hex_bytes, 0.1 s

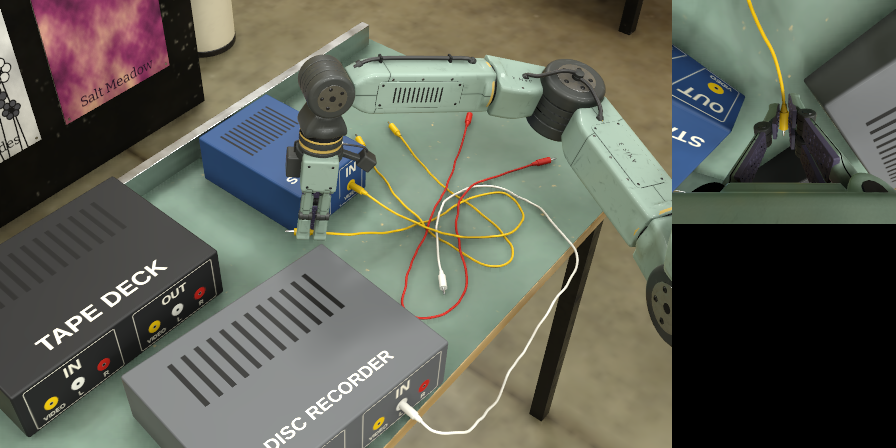R -49 948 968, -11 99 -11, 8 -11 -99, 10. Base. Camera 1038, -1 70 72, 100 1 0

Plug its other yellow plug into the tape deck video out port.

78885380E7E37D98CDFFF800800800
